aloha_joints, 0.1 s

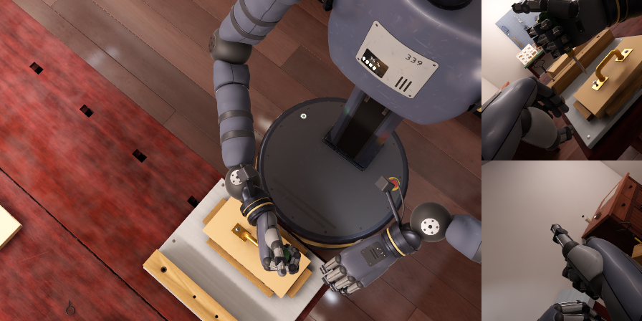R joints 16 18 -45 98 132 -22 -14, 444 109 196, -25 95 18, 97 23 13, 0, tips 68 94 79, 22 38 70, 6 34 60, -12 33 54, -28 35 53. L joints 34 64 -82 138 -17 -55 80, 402 150 75, 35 -13 -93, -87 33 -37, 20, tips 15 -29 125, 21 -64 125, 4 -64 125, -12 -65 122, -28 -67 110. Torso joints 811. Base. Camera 600 56 1197, -22 -17 -96, -63 77 1
[0.593, 1.125, -1.426, 2.401, -0.297, -0.958, 1.403, 0.21, 0.015, -0.029, 0.125, 0.021, -0.064, 0.125, 0.004, -0.064, 0.125, -0.012, -0.065, 0.122, -0.028, -0.067, 0.110, 0.277, 0.316, -0.790, 1.716, 2.311, -0.379, -0.250, 0.00, 0.068, 0.094, 0.079, 0.022, 0.038, 0.070, 0.006, 0.034, 0.060, -0.012, 0.033, 0.054, -0.028, 0.035, 0.053, 0.811, 0.000, 0.000, 0.000]

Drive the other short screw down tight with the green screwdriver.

[0.594, 1.124, -1.426, 2.400, -0.297, -0.958, 1.403, 0.21, 0.015, -0.029, 0.125, 0.021, -0.064, 0.125, 0.004, -0.064, 0.125, -0.012, -0.065, 0.122, -0.028, -0.067, 0.110, 0.252, 0.301, -0.773, 1.694, 2.308, -0.405, -0.279, 0.00, 0.064, 0.096, 0.079, 0.022, 0.040, 0.065, 0.006, 0.037, 0.055, -0.012, 0.034, 0.050, -0.028, 0.036, 0.050, 0.811, 0.000, 0.000, 0.000]
